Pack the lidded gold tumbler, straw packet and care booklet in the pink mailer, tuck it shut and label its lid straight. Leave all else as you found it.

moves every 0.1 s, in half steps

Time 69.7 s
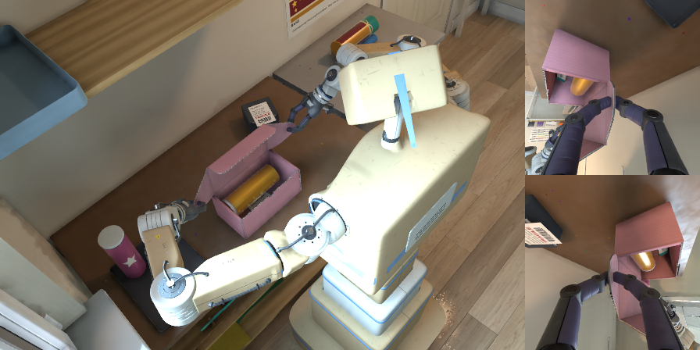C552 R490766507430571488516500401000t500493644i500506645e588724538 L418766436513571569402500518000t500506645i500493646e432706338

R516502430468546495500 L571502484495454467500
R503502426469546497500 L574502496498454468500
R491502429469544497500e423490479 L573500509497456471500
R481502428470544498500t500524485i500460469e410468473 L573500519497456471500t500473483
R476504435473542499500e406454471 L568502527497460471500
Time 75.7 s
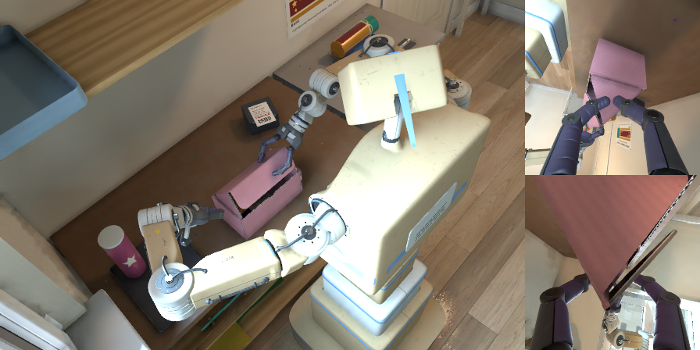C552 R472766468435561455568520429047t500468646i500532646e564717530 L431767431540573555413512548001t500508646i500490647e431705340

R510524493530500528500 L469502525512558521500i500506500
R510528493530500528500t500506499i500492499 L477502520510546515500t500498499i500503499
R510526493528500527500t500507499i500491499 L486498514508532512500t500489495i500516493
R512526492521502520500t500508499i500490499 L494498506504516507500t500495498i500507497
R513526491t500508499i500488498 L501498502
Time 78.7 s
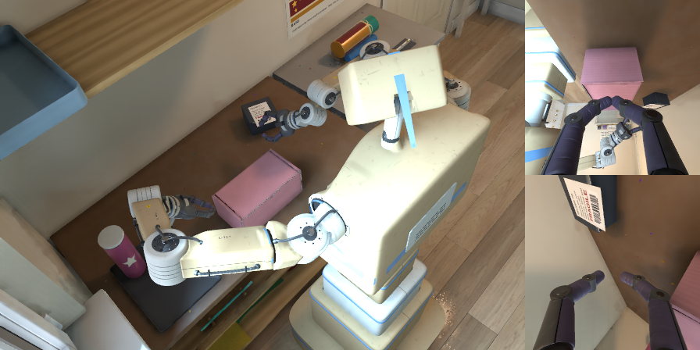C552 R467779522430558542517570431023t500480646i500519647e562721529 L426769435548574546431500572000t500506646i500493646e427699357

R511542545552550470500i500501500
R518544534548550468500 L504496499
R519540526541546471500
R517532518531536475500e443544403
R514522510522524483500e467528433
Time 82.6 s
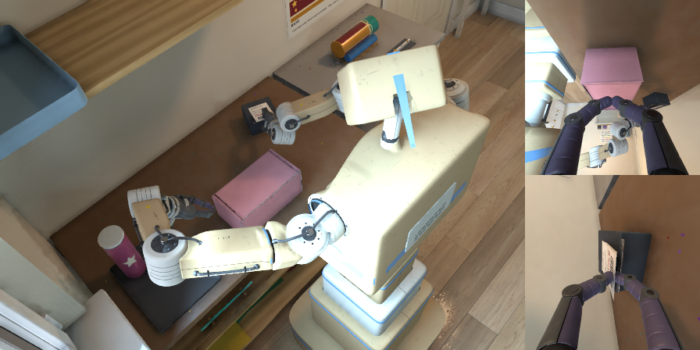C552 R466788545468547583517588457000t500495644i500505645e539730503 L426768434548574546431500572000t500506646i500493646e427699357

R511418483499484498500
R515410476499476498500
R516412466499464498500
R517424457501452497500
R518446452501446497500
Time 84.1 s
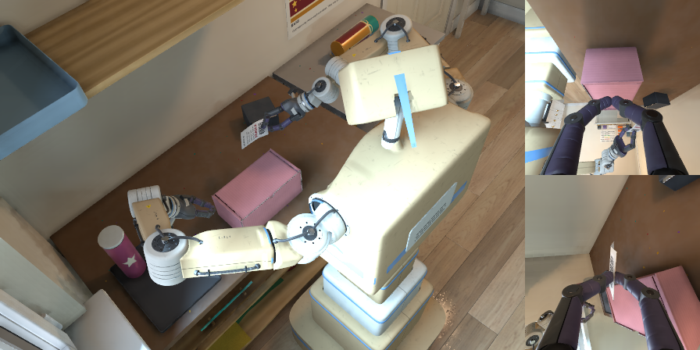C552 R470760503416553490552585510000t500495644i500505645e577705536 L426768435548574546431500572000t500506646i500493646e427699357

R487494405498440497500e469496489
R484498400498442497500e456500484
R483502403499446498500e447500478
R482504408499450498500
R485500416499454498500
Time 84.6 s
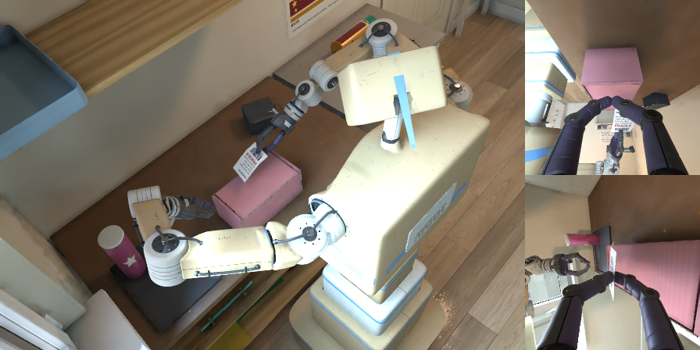C552 R465761478431555452544584532000t500495644i500505645e566704531 L426769435548574546431500572000t500506646i500493646e427699357

R488498436497466499500
R495500460497478499500
R498500479500488500500
hold
hold
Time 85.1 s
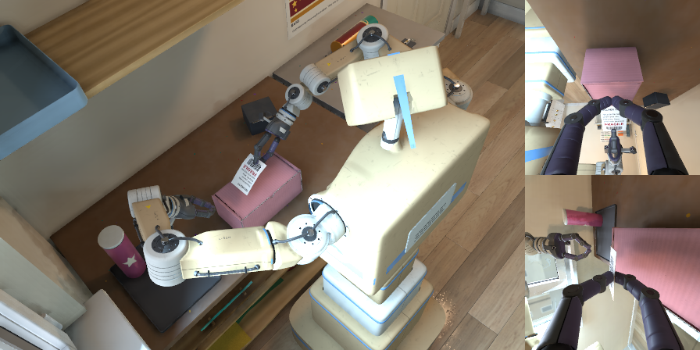C552 R464761470439555442540584538000t500495644i500505645e558705527 L426768435548574546431500572000t500506646i500493646e427699357

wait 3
R503496501
hold
hold
R504506502 L512498507
R505516504 L524502518
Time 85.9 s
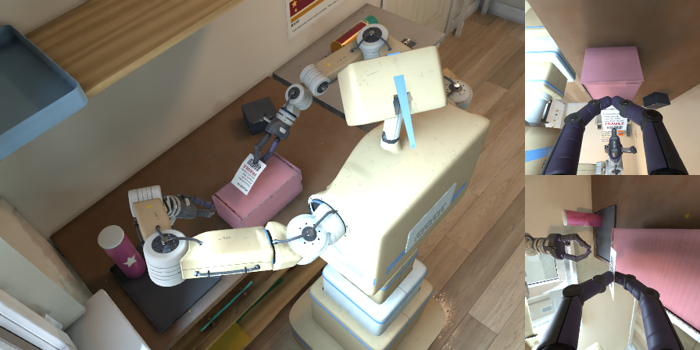C552 R464762470439555443540584538000t500495644i500505645e558705527 L427769435548574546431500572000t500506646i500493646e427699357

R508530504 L540508536
R511540505 L558512551
R512542507 L572516565
R512536507 L581518571
R509528506 L575520566
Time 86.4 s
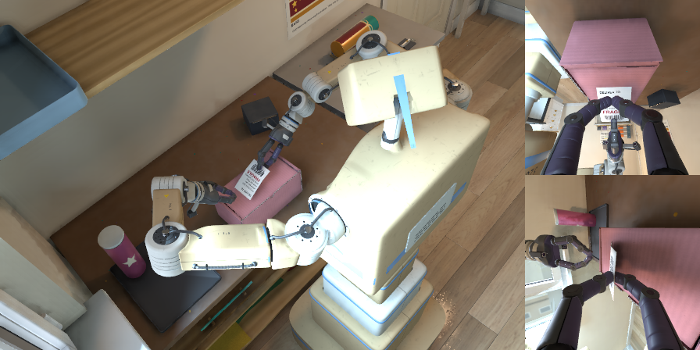C552 R466772472439555443540584538000t500495644i500505645e559711528 L443773450549575546431500573000t500506646i500493646e425703364

R508522504 L565522558
L545530539
R504502499 L528536524
L515530512
L508518504
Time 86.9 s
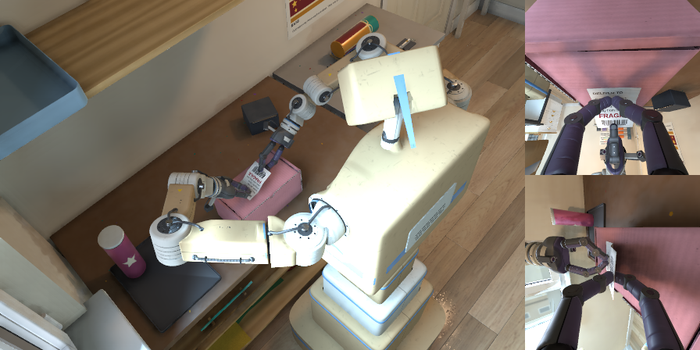C552 R466774472439555443540584538000t500495644i500505645e559713528 L451781458549574546431500572000t500506646i500493646e425708372

L504510499t500487493i500519490
L503508498t500477486i500533478
Lt500473482i500539471
Lt500472481i500540469
hold
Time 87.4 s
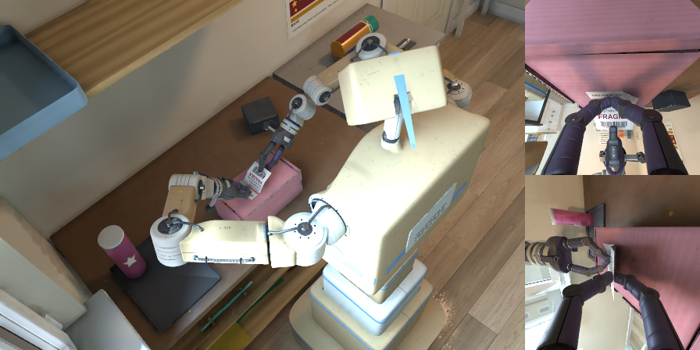C552 R466775472439555443540584538000t500495644i500505645e559713528 L451782459548574547431500572000t500504644i500494645e425709373

hold
R503498501 L507504500
R504502502 L513502506t500472482
R504506502 L519502511i500541469
R504510502 L524502518e502500525
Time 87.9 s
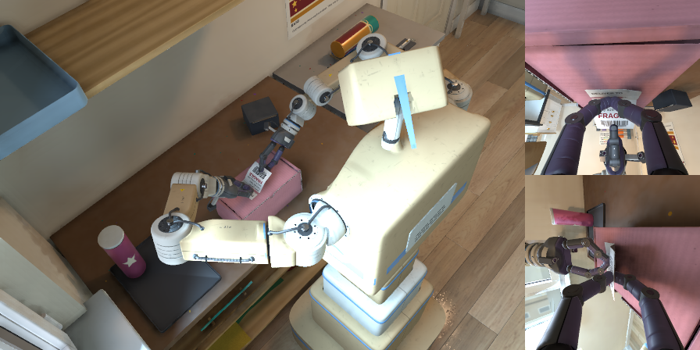C552 R466775472439555442539584538000t500495644i500505645e559714528 L453782460548574546431500572000t500503644i500494646e425709374

R503512501 L524502518e502498525
R503512501 L522502519
R502512499 L519502514
R499508496t500520488i500469479 L520502516
R497500492t500507497i500488495 L518506512
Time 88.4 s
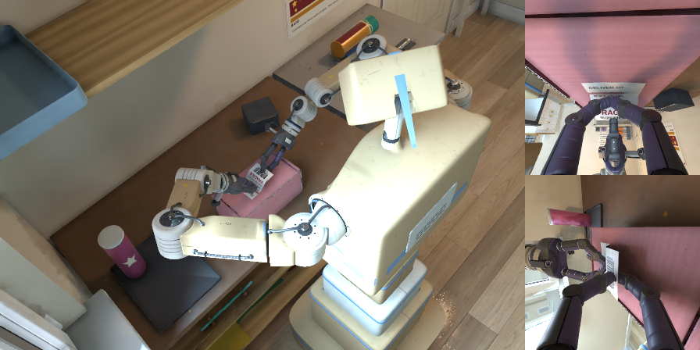C552 R467778473439555443540584538000t500497643i500507646e560715528 L456782463548574546431500572000t500503644i500494645e425708377

R495492489t500498501i500499500 L514512507
R494490487t500495501i500501500 L511518505
R495492489t500493501i500502499 L509522503
R499496496t500488501i500508500 L508524502
R507498503t500491501i500511502 L507524500
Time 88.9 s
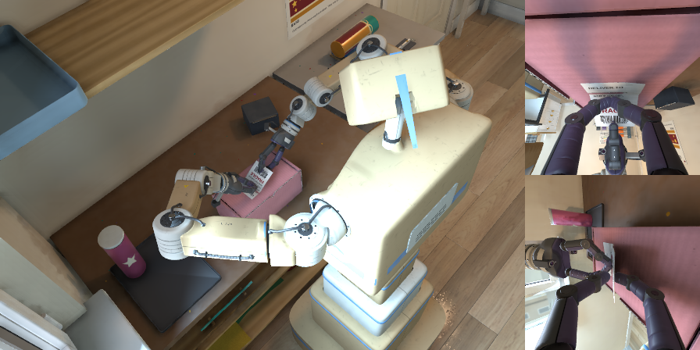C552 R466776473439555443540584538008t500486645i500511644e559715528 L456782463549574547431499572000t500503644i500494645e425709377

R513498508t500495501i500512503 L507524500
R515498512t500499501i500505502
R516498513i500500501 L506522498
R515498512i500498500
R515498512
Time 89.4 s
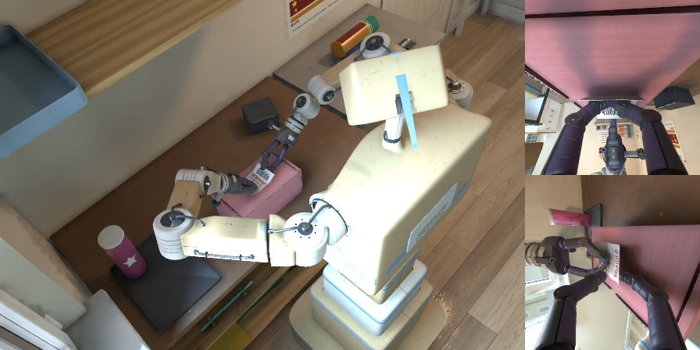C552 R470777475439555443540584538018t500483646i500518647e562714530 L456782463549573547431499572000t500503644i500494645e425709377

R513496513
R512496511
R510498508
R510498508
R510498508
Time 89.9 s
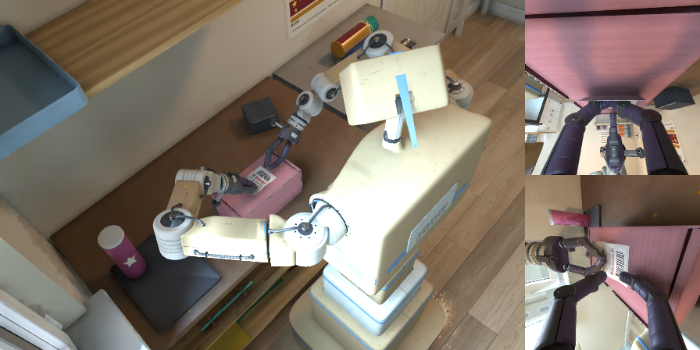C552 R472776478439555443540584538017t500483646i500517647e565714531 L456782463549573547431499572000t500503644i500494645e425709377

R509498506
R508498504
R508498504
hold
R504496502
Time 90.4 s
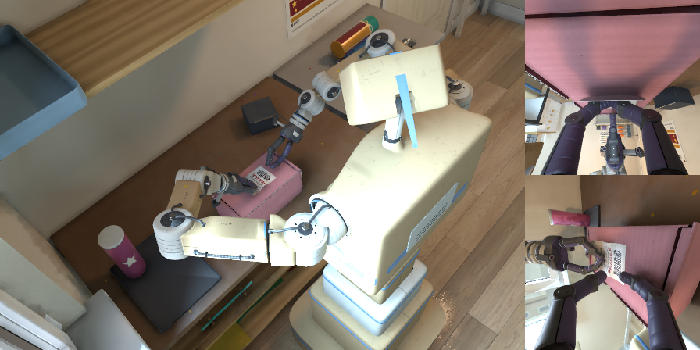C552 R473777479439555443540584538017t500483646i500517647e566714532 L456782463549573547431499572000t500503644i500494645e425709377

hold
hold
R503498501
R504498502 Li500541470
R510496508 L510514501t500481489i500531480
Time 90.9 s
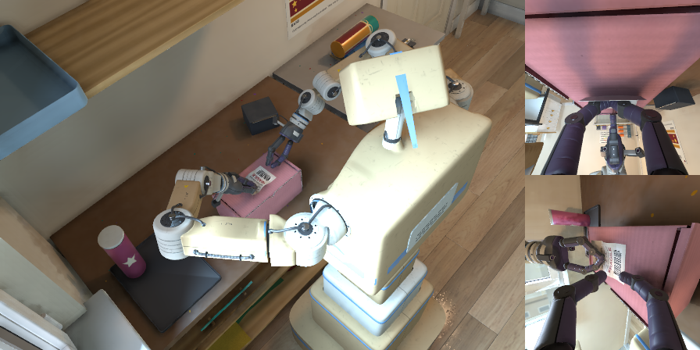C552 R474776479439555443540584538017t500483646i500517647e567714532 L456782463549573547431499572000t500503644i500494645e425709377

R518490517t500493500i500506500 L513508506t500498498i500510495
R530480528t500481500i500517500 L523506513t500511502i500494501
R545470539t500480500i500520500 L532506522t500512502i500492501
R558454548 L534504526t500511503
R564440556 L535504527t500510504i500493502
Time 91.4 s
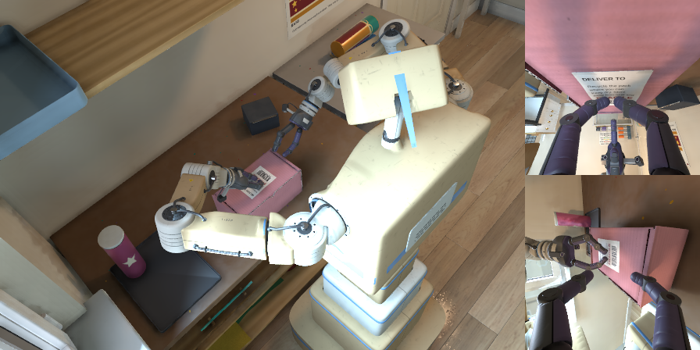C552 R483769489439555443540584538057t500463646i500536647e577709536 L461782468548574546431500572006t500510644i500488646e426709381

R560438554t500498500 L535506527t500509504
R550448546e556462508 L534506526t500509503i500496501
R537462533 L533506524t500509503i500499500
R523474521 L531506525t500509503
R511486509 L531508525e512500536
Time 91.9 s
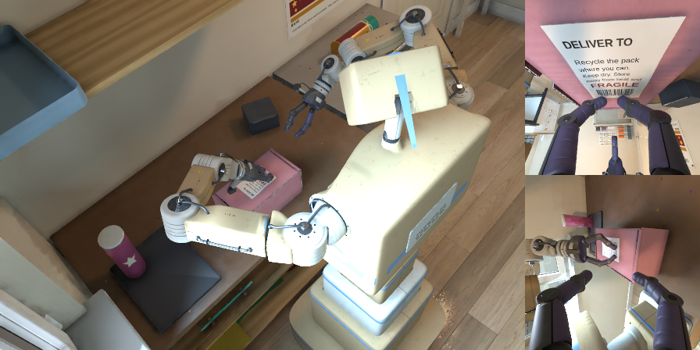C552 R493759498439555443540584538060t500462646i500538647e591701539 L468782475548574547431499572014t500515645i500484647e427710388

L526508521t500507503i500501500
L507508500
L487508480
L466508463t500504502
L455508453
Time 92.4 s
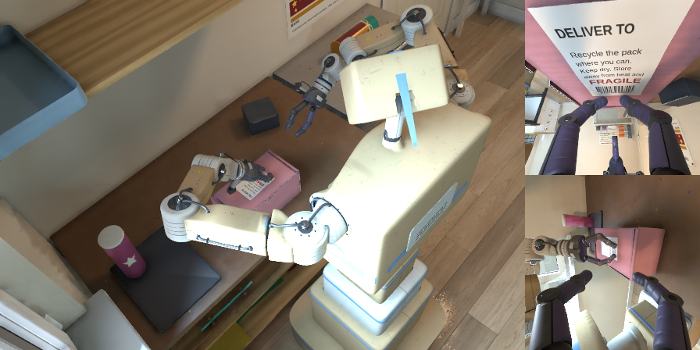C552 R494759499439555442540584538060t500462646i500538647e591701539 L467781473548574547431499573017t500519647i500485647e427709388

L456508452t500501501
L460510457
R501498497 L465510461t500499500
L466510463t500498500
L466510460t500498499
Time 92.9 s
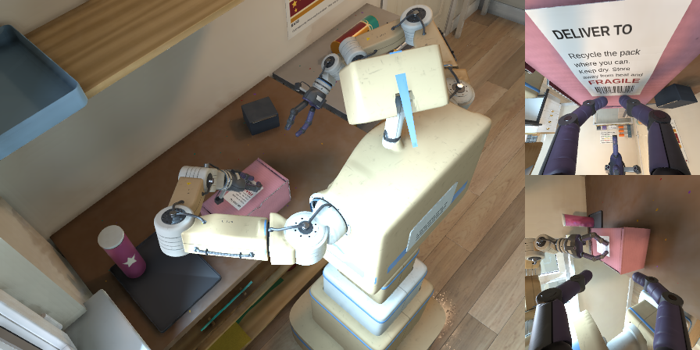C552 R494759498439555442540584538060t500462646i500538647e591701539 L458781465549573548431498573016t500518647i500485647e425709378

L467510462t500498499
L468508463
L468504463t500499500
L471490467
L475474469t500506500i500494500
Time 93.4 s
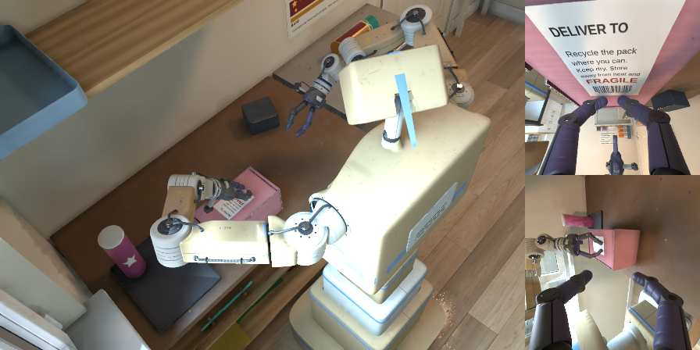C552 R493759498439555442540584538060t500462646i500538647e591701539 L450781457548574547431500572014t500516646i500485647e425708371

L476454468t500520499i500482500
L476444461t500522500i500478500
L470434443
L468428430t500506500
L470432429e512466442
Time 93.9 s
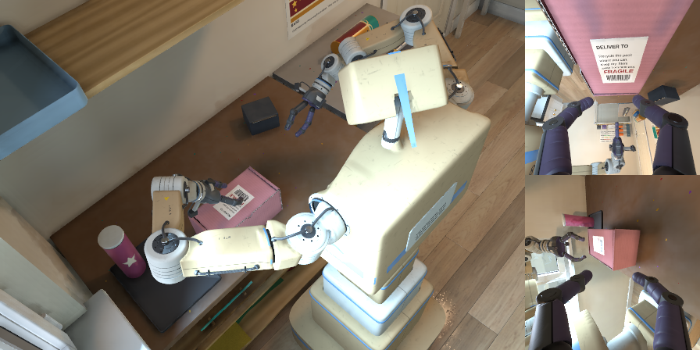C552 R493759498439555442540584538060t500462646i500538647e591701539 L442765444548574547430499572059t500538646i500463647e426701359

L472438437
L481456457
L489470473
L496486486
hold
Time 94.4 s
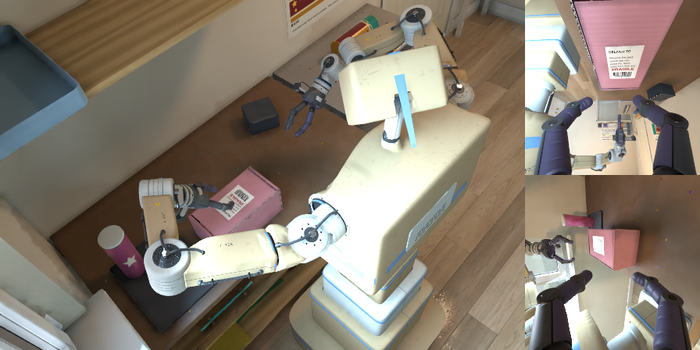C552 R493759498439555443540584538060t500462646i500538647e591701539 L438758435548574547431500572059t500539646i500462647e429697350

hold
hold
L503508505t500488500i500512500
L502522511
L500542522t500489500i500512500
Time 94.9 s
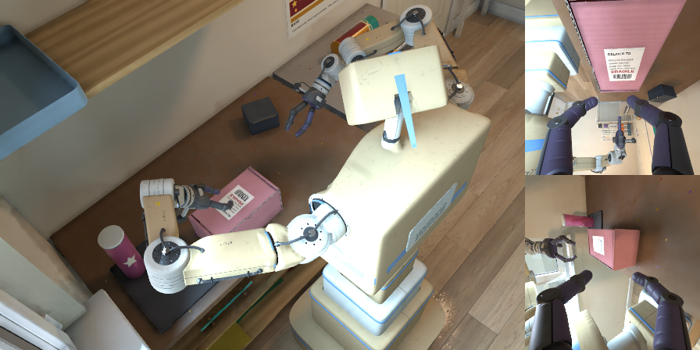C552 R493759498439555443540584538060t500462646i500538647e591701539 L438761437549574546431500572040t500528646i500472647e428698352

L498558530t500491498i500513497
L498566533t500498500i500503500
L499568532
L497560521
L497550507
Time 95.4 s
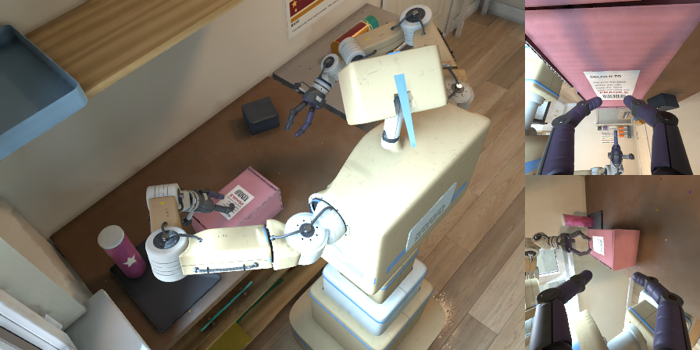C552 R493759498439555443540584538060t500462646i500538647e591701539 L437778444549574546431501573031t500525646i500477647e426704361

L494536494
L493524490
L488512486
L484508479
L478508474
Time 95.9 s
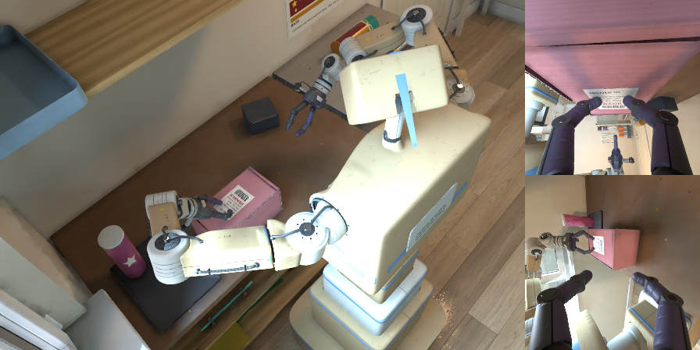C552 R494759498439555443540584538060t500462646i500538647e591701539 L434782442548574547431499573030t500524646i500477647e425707361

L477508472
L477508472
L482508476
L496508491
L514510507t500502501
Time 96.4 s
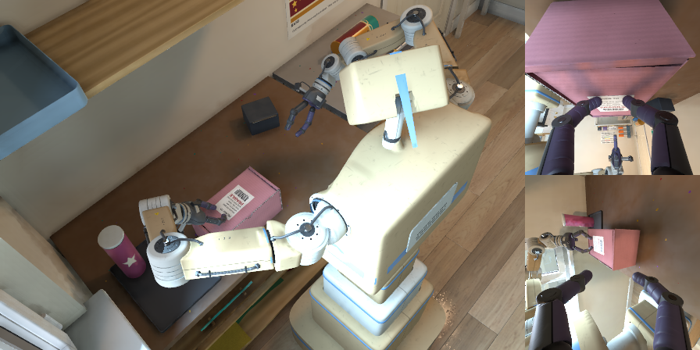C552 R493759498439555443540584538060t500462646i500538647e591701539 L430782438548574547431498572029t500523645i500476647e426707359

L529510522t500503501
L539508529e498504526
L545508535t500505502e496502529
L546508537i500499500e497504531
L545508535t500506503e497508531
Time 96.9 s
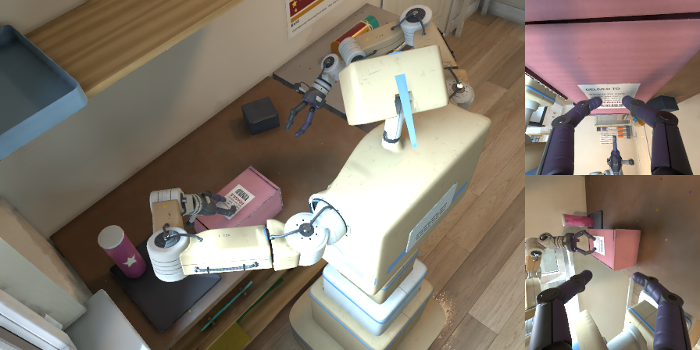C552 R493759498439555443540584538060t500462646i500538647e591701539 L438782446548574547431498572029t500522645i500477646e425707363

L544508533t500506503e499508532
L547508534t500507503e501510533
L547510534e500508536
L543508532t500506502
L535504524
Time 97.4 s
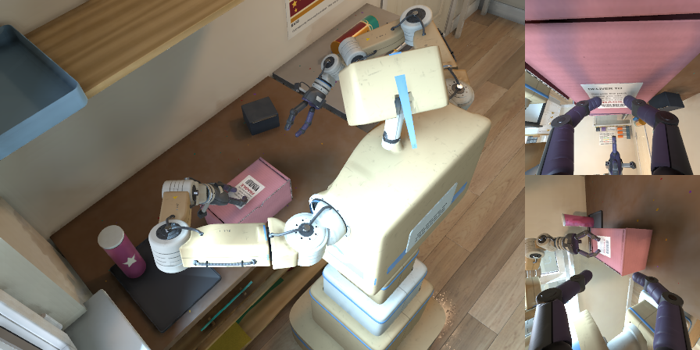C552 R493759498439555443540584538060t500462646i500538647e591701539 L447782454547574547431498572032t500525646i500476646e425707368

L526488514
L513468501t500511501i500493500
L498450487t500517500i500486500
L487442466t500509499
L477436443t500502499
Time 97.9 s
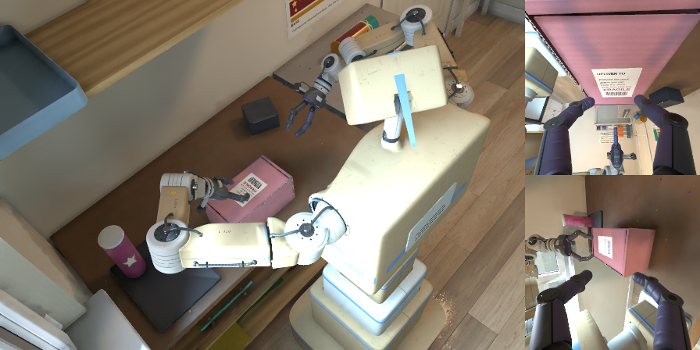C552 R493759498439555443540584538060t500462646i500538647e592701539 L447772451548574547431500572059t500541647i500464646e425704366

L468432427t500498499
L467432426
L470440433
L481458453
L489472469
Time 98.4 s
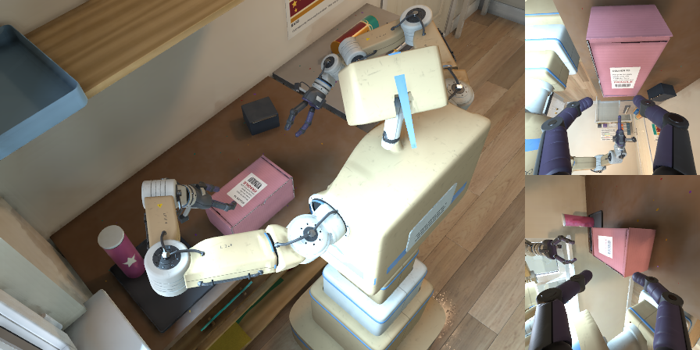C552 R493759498439555443540584538060t500462646i500538647e591701539 L439758436548574547431499572060t500539646i500463646e428699351

L497486485
hold
hold
hold
hold
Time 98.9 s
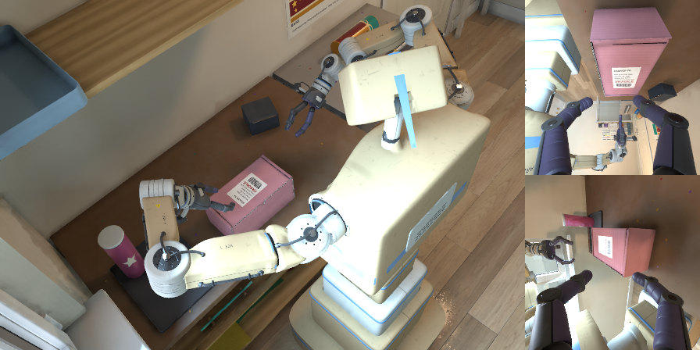C552 R493759498439555443540584538060t500462646i500538647e591701539 L439758434548574546431500572060t500539646i500463646e429698350

hold
hold
hold
hold
hold
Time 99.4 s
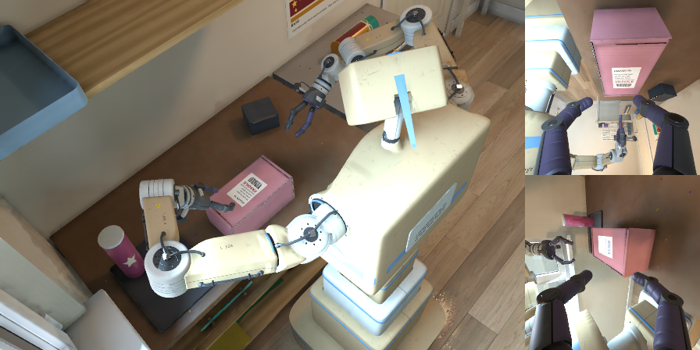C552 R493759498439555443540584538060t500462646i500538647e591701539 L439758434548574546431500572060t500539646i500463646e429698350

done
